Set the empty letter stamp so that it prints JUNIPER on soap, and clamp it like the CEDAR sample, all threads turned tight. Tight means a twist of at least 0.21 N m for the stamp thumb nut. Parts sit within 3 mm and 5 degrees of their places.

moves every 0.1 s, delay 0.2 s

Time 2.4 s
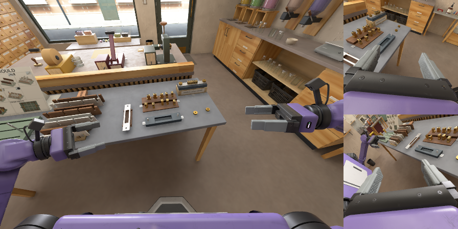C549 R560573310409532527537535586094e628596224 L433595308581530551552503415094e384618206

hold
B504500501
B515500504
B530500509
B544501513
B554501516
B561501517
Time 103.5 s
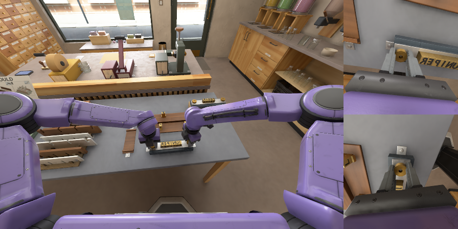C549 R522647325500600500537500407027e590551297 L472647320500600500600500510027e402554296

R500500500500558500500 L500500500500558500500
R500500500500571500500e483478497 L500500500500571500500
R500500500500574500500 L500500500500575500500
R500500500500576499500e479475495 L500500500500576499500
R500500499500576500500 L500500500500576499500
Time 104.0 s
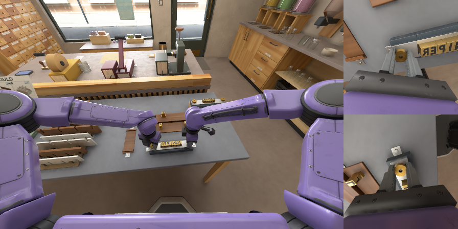C549 R522647325500600500485500401027e586546296 L473647320500600500591500458027e403552295

R500500499500576500500 L500500500500576499500
R500500499500576500500e470475492 L500500500500576500500
R499500498500576500500 L500500500500576500500
R499500498500576500500e467478490 L500500500500576500500
R499500498500576500500 L500500500500576500500
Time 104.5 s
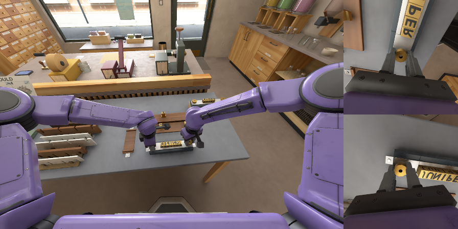C549 R522647325500600500405500467027e576535294 L472647320500600500505500400027e404550295

R498500498500576500500 L500500499500576500500
R498500498500576500500e463484488 L500500499500576500500
R498500498500576500500 L500500499500576500500
R497500498500576500500 L500500499500576500500
R497500499500576500500 L500500499500576500500
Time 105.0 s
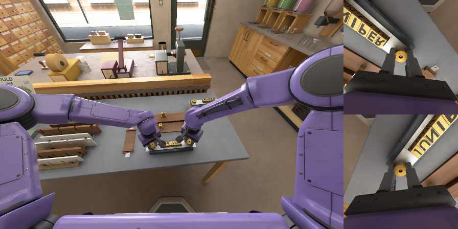C549 R522647325500600500428500569027e561527289 L472647320500600500414500449027e405549295

R497500499500576500500e465493487 L500500499500576500500
R497500500500562500500 L500500499500563500500
R497500500501539500500 L500500499500540500500
R497500500501518500511 L500500499500518500511
hold
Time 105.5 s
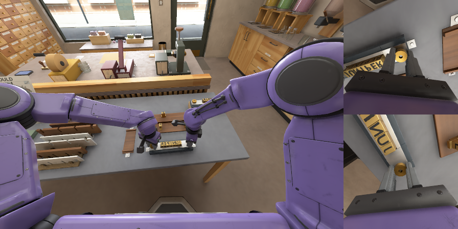C549 R523647325501600499525500597027e547523284 L472647320500600500414500551027e406547295

R498500500500501500500
L500500500500500500500
R500500499500486500500
R500500499500463500500
R500500499499442500500e528505512 L500500500500488500500
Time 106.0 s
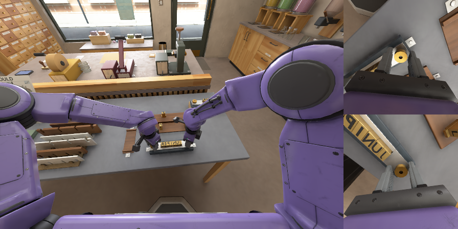C549 R522647325501600500540500591038e545523283 L473647320500600500423500564038e406547295

R500500500499429500500 L500500500500467500500
R501500501500425500500 L500500500500448500500
R501501501500425501500e538512514 L500500500500437500500
R500500500500425500500 L500500500500433500500
R500500500500425500500e540518514 L500500500500432500500
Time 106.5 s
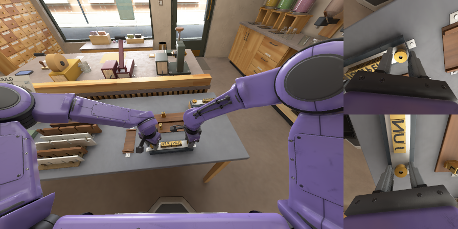C549 R522647325501600500467500594038e555524287 L473647320500600500408500539038e406548295

R500500500500424500500 L500500500500432500500
R500500500500424500500 L500500500500432500500e499501500
R500500500500425500500 L500500500500431500500
R500500500500425500500e533525510 L500499500500431500500
R500500500500425500500 L500499500500431500500
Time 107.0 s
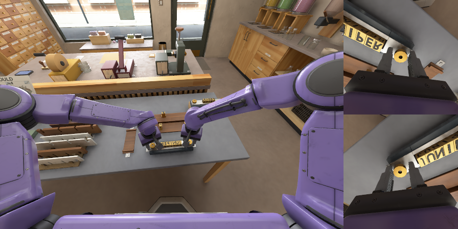C549 R522647325500600500401500514038e570531292 L473647320500600500415500447038e405549295

R500500500500425500500e529527508 L500500500500432500500
R500500500500424500500 L500500500500432500500
R500500500500424500500e523527505 L500500500500432500500
R500500500500424500500 L500500499500432500500
R500500500500425500500e518527504 L500500499500432500500
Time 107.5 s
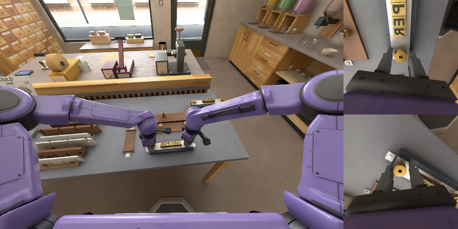C549 R522647325500600500441500419038e583542296 L472647320500600500498500400038e404550295

R500500500500438500500 L500500500500443500500
R500500500500461500500 L500500500500464500500
hold
hold
R500500500500499500500
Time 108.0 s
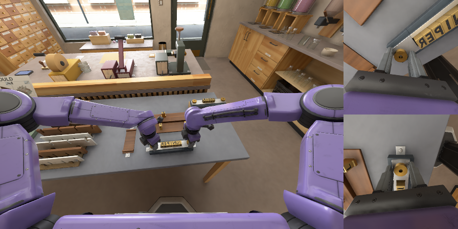C549 R522647325500600500532500405038e590551297 L472647320500600500574500433038e403552295

hold
hold
R500500500500500500484 L500500500500500500484
hold
R500499500
hold
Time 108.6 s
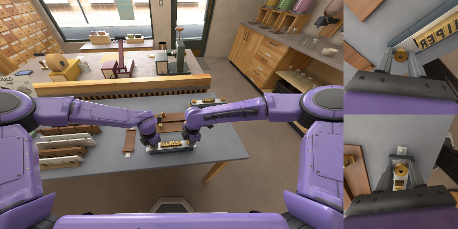C549 R522647325500600500537500407028e590551297 L472647320500600500577500436030e403552295

R500499500500504500494 L500500500500504500500
R500499500500524500500 L500500500500522500494
R500499500500548500500e489487499 L500500500500543500500
R500499500500566500500 L500500500500559500500
R500499500500573500500e483478497 L500500500500566500500
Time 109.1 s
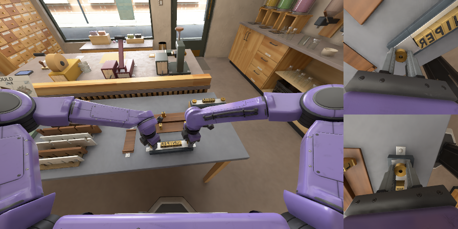C549 R522647325500600500524500403027e589551297 L472647320500600500569500427027e403552295

R500500500500575500500 L500500500500568500500
R500500499500576499500e477475495 L500500500500568500500
R500500499500576499500 L500500500500568500500
R499499499500576499500e472475493 L500500500500568499500
R499499499500576500500 L500500499500569499500
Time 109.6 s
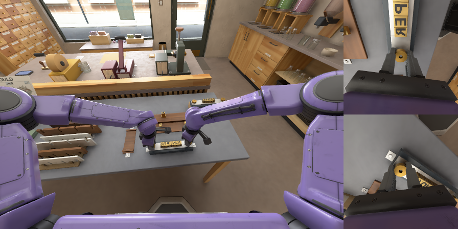C549 R522647325500600500428500430027e582541296 L472647320500600500482500402027e404550295

R499499499500576500500e468476491 L500500499500569499500
R499500498500576500500 L500500499500569500500
R499500498500576500500e464480488 L500500499500568500500
R498500498500576499500 L500500499500568500500
R498500499500576499500e463485487 L500500499500568499500
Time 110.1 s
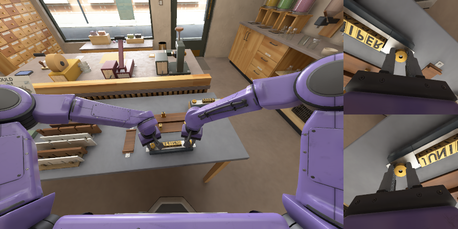C549 R522647325500600500405500532027e570531292 L472647320500600500408500461027e405549295

R498500499500576500500 L500500499500568499500
R498500499500576500500 L500500499500565499500
R498500499500576500500e464491487 L500500499500547500500
R498500499500572500500 L500500499500526500500
R497499500500552500500
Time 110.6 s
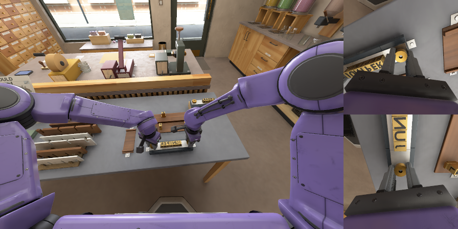C549 R522647325500600500485500599027e555524287 L472647320500600500415500552027e405548295

R497499500500528500511 L500500499500502500511
hold
hold
hold
R501501499500496500500
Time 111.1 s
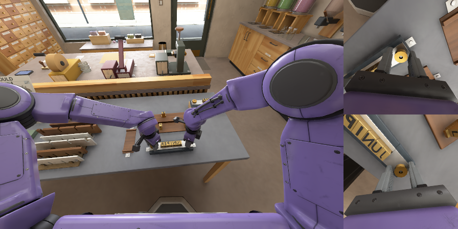C549 R522647325500600500540500592038e546523284 L473647320500600500423500564038e406547295

R501501499500476500500
R500500499500452500500e522504509 L500500500500496500500
R500500500500434500500 L500500500500478500500
R500500500500426500500e535509514 L500500500500457500500
R501500500500425500500 L500500500500441500500
